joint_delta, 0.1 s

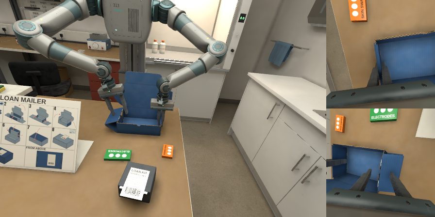R joints 70 22 -111 107 -119 55 95, 461 10 869, 0 27 -96, -2 -96 -27, 69. L joints 61 45 -106 107 -123 64 72, 463 252 805, 0 1 -100, -1 -100 -1, 9. Torso joints 879. Base. Camera 1227 208 1388, -85 6 -52, 1 100 9

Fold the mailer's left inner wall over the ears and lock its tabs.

R498433475442512545513477 L497495499494497497501498 T497 B500500500
